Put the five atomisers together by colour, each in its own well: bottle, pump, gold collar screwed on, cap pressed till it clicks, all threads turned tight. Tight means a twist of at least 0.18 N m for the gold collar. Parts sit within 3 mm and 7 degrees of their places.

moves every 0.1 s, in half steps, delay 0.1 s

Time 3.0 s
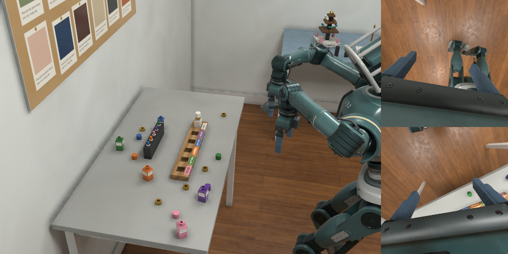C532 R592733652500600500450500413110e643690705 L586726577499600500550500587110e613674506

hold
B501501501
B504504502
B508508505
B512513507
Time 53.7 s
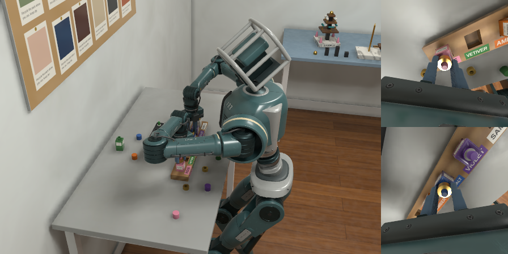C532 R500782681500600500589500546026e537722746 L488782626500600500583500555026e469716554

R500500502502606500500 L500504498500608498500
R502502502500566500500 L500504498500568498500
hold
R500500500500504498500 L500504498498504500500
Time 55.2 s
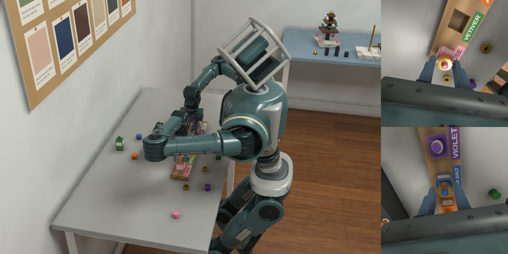C532 R500782681500600500599500486034e537722746 L488782626500600500600500495035e469715554

R500500500500460500500 L500502500500458500500
R500500500500414500500 L500504498500412500500
R500500500500388500500 L500502498500388500500
R500500500500382500500e498490500 L500500500500382500500
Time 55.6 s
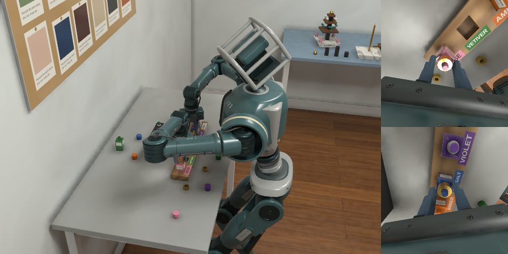C532 R500782681500600500596500528034e537722746 L488783626500600500593500538035e469716554

R500502500500382500500 L500500500500382500500
R500500500500384500500 L500502500498384500500
R500500500498384500500 L500500500498384500500
R500500500498382500500e500490500 L500500502500382500500
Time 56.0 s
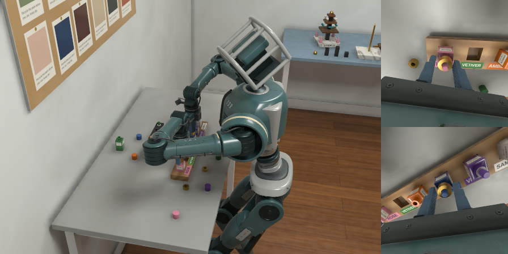C532 R500782681500600500538500593034e537721746 L488783626500600499529501596035e469718554

R500500500500382500500 L500500500500382500500
R500500498500384500500 L500500500500384500500e500502500
R500500500500384500500e498494498 L500500500500384502500
R500500500500382500500 L500500500498382502500
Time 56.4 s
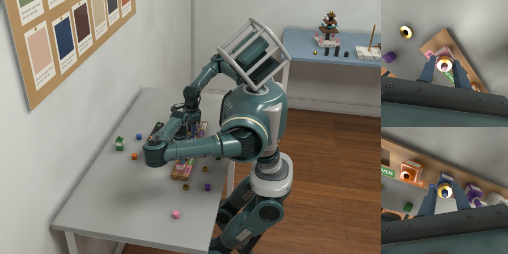C532 R500782681500600500452500588034e537720746 L488783626500600500443500582035e469720554

R500500500498384500500 L500500500500384500500
R500502500498384498500 L500502500500384500500
R500500500500384500500e498490500 L500500500500384500500
R500500500500382500500 L500500500500382500500
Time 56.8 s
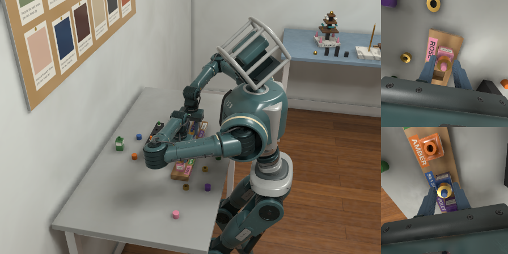C532 R500782681500600500402500518034e537719746 L488783626500600500400500508035e469721553

R500500500500382500500 L500500500498382500500
R500500500498382500500 L500500500498382500500
R500500500498384500500e500492500 L500502500500384502500
R500500500500384500500 L500500500500384502500
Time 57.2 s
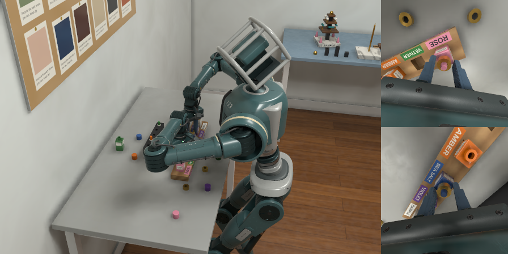C532 R500782681500600499424500435034e536717746 L487783626500600500431500428035e470725553

R500500500500382500500 L500500500500382500500
R500500500500386500465e498492500 L500500500500386500465
R500500500500422500500 L500500500498422500500
R500500500500468500500 L502500500500470500500
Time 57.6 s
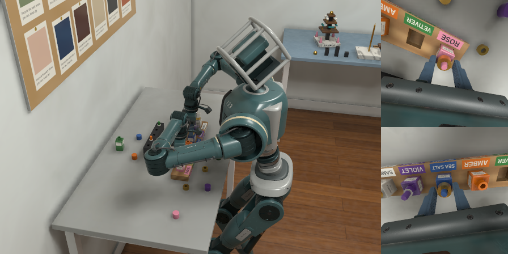C532 R500782681500600500498500400028e536716746 L487783626500600500508500400031e470728552

R500500500 L500502500500494500500
R500500500500504500500 L500502500500502500500
R500500500500542500500 L500502500500540500500
R500500500500588500500 L500502500500588500500
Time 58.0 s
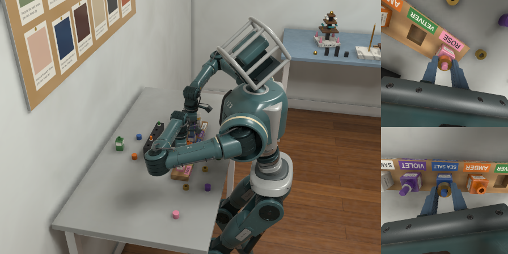C532 R500782681500600500500500400026e536715746 L488783626500600500510500401027e470728553

R500500500500610500500 L500502500500612500500
R500500500500616498500e500500500 L500502500500618498500
R500500500500616498500 L500502500500616498500
R502500500502618500500 L500502500500618500500
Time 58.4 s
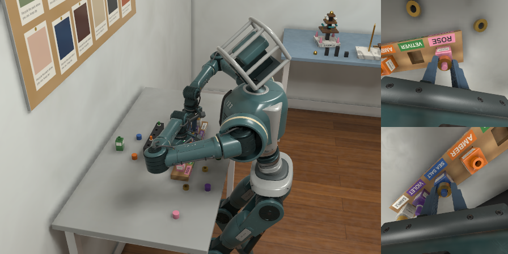C532 R500782681500600499427500432026e536716746 L488783626500600500433500425027e470726553

R502500500502618500500 L500502500502618500500
R500500500500616500500 L500502498502616498500e500484498
R500500500500618500500 L500502498500616498500
R500500500500618498500 L500502498500618500500
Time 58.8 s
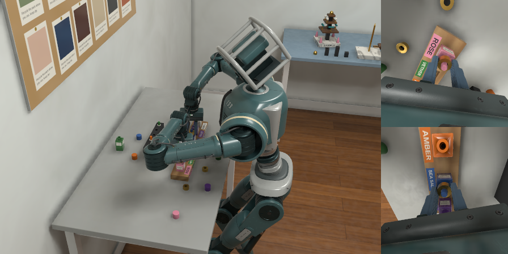C532 R500782681499600500401499514026e536718746 L488783626500600500400500504027e469723553

R500500500500618498500e500502500 L500502498500618500500
R500500500500616500500 L500502498500616498500
R500500500502616500500 L500502498500616498500
R500500500502618500500 L500502498500618500500e499482504
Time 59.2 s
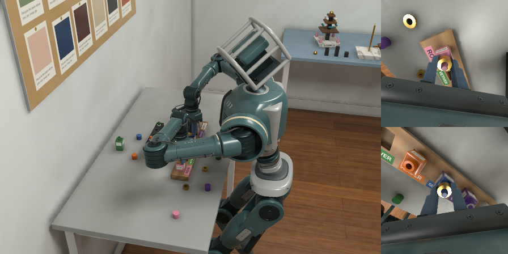C532 R500782681500600500448500586026e537719746 L488783626500600500440500580027e469721553

R500500500500618500500 L500502498500618500500
R500500500500618500500 L500502498500618500500
R500500500500618500500e500504498 L500502498498618500500
R500500500502618500500 L500502498498618500500
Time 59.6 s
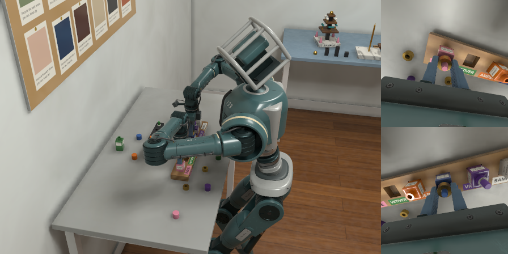C532 R500782681500600500535500594026e537721746 L488783626500600501525499597027e469718554

R500500500502616500500 L500500498500616500500
R500500500500618500500e500504498 L500500498500618498500
R500500500500616500500 L500500500498616500500
R500500500500614500500 L500500500498614500500
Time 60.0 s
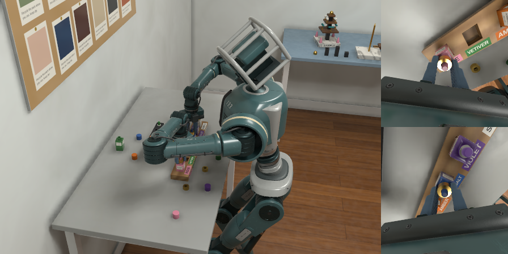C532 R500783681500600500595500532026e537722746 L488783626500600501591499542027e469716554

R500500500500578498500 L498500500500578500500
R500500500500530498500 L498500498500530500500
hold
R500500500500500500500
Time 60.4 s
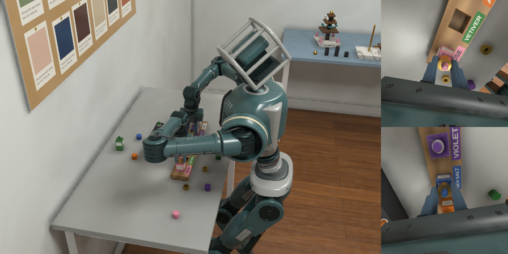C532 R500783681500600500599500487026e537723746 L488783626500600500600500497027e469716554

R500500500500500500510 L500500500500500502510
R500500500500500500508 L500500500500500502509
hold
hold
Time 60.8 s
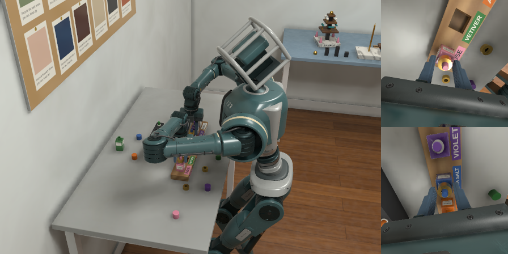C532 R500783681500600500599500487034e537723746 L488783626500600500600500497036e469716554

R500500500500498500500 L500500500500498500500
R500500500500460500500 L500500500500460500500
R500500500500412500500e496488499 L500500500500412500500e502498502
R500500500500388500500 L500500500498390500500
R500498500500386500500 L500500500498386500500
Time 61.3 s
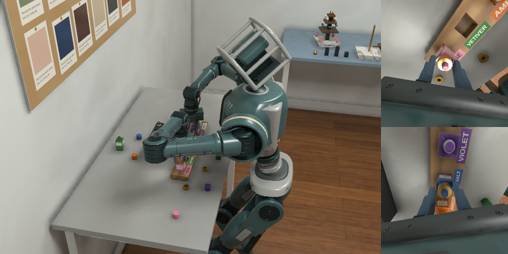C532 R500783681500600500598500520034e537722746 L488783626500600500596500530036e469716554

R500500500500384500500 L500502500500382500500
R500500500498382500500e500492500 L500500500500382500500
R500500500498380500500 L500500500500382500500
R500500500498382500500 L500500500500382502500
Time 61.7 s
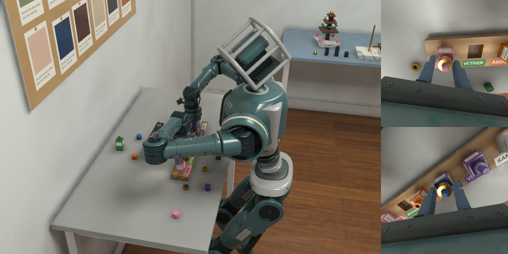C532 R500782681500600500547500588034e537721746 L488783626500600500538500592036e469718554

R500500500500384500500e498492500 L500500500500384502500
R500500500500384500500 L500500500500384500500
R500500500498384500500 L500500500500384500500
R500500500498382500500e500490500 L500500500500382500500
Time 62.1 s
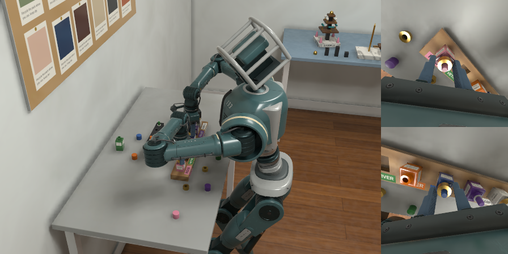C532 R500782681500600500461500592034e536719746 L488783626500600500453500588036e469720553

R500500500500382500500 L500500502500382500500
R500500498500382500500 L500500500498382500500
R500500500498382500500 L500500500498382500500e500506500
R500500500498382500500 L500500502500382502500
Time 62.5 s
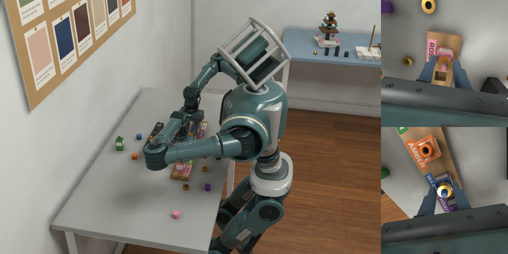C532 R500782681500600500404500528034e536718746 L487783626500600500402500518036e469723553

R500500500500384500500e498492500 L500500500500384502500
R500500500500384500500 L502500500500384500500
R500500500500382500500 L500500500500382500500
R500500500500382500500e498494500 L500500500500382500500
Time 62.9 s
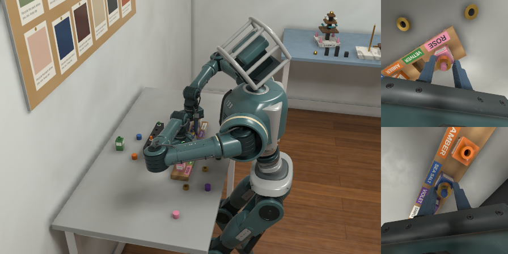C532 R500782681500600500418500443034e536717746 L488783626500600500424500435036e470725553

R500500500500384500500 L500500500498384500500
R500500500500388500465 L500500500498388500465
R500500500500422500500 L500500502500422500500
R500500500500470500500 L500500500500470500500
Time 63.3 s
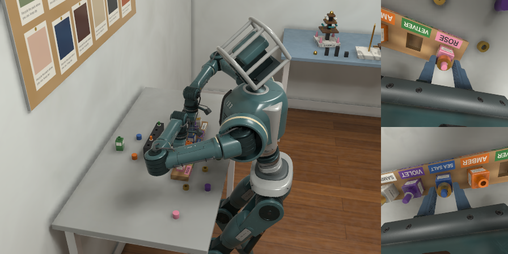C532 R500783681500600500492500400033e536716746 L488783626500600500502500400031e470729553

R500500500500494500500
R500500500500502500500 L500500500500504500500
R500500500500540500500e500492502 L500500500500540500500
R500500500500588500500 L500500500500586500500
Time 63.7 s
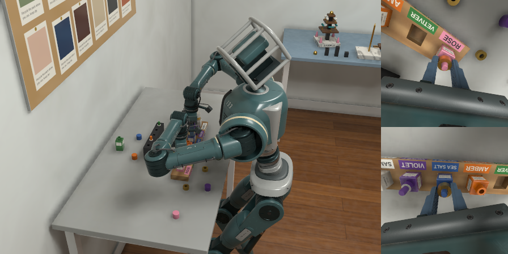C532 R500783681500600500505500400026e536716746 L488783626500600500514500401027e470729553

R500500500500612500500 L500500500500610500500
R500500500500616500500 L500500500500616500500e496480501
R500500500500618500500 L500500498500618500500
R500500500500616500500 L500500498500616500500
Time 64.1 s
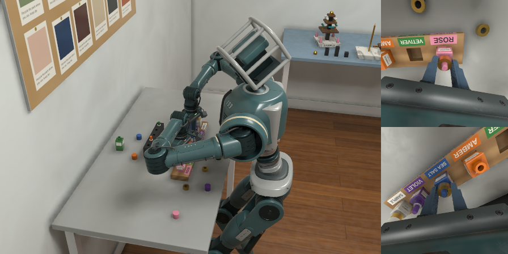C532 R500783681500600500435500424026e536716746 L488783626500600500442500418027e470726553

R500500500500616500500e500502498 L500500498500616498500
R500500500500618500500 L500500498500618498500
R500500500502616500500 L500500498500616500500
R500500500502616500500 L500500500500616500500
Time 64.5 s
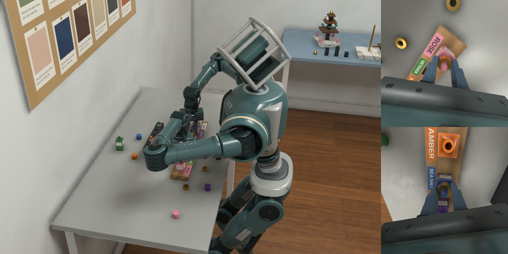C532 R500783681500600500400500503026e536718746 L488783626500600500400500493027e469723553

R500500500500616500500e500502500 L500502500500616498500e498484500
R500500500500618500500 L500502498500618498500
R500500500500618500500 L500502498500618500500
R500500500502618500500 L500502498500618500500
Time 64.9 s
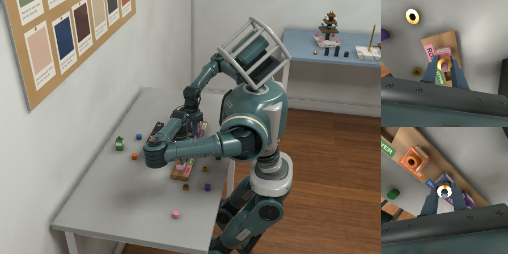C532 R500783681500600500439500579026e537719746 L487783626500600500431500572027e469720553

R500500500502616500500e500504502 L500502498500616500500
R500500500500618500500 L500500498498616500500
R500500500500618500500 L500500498498618500500
R500500500502616500500e500506502 L502500498498618498500
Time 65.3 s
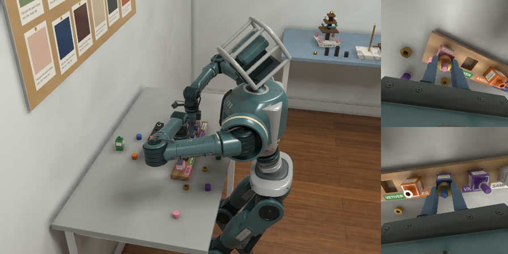C532 R500783681500600500523500597026e537721746 L487783626499600501513499599027e469719553

R500498500502616500500 L500500498498618498500
R500498500500616498500 L500500498500616500500e499482506
R500500500500618500500e500500500 L500500500500616500500
R502500500502614500500 L500500500500614500500
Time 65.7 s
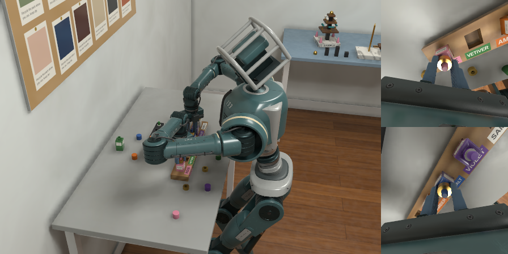C532 R500783681500600500590500544026e537722746 L488783626500600501585500552027e469716554

R500500500500578500500 L500500500500578500500
R500500500500530498500 L500500498500530500500
hold
R502500500500500500500
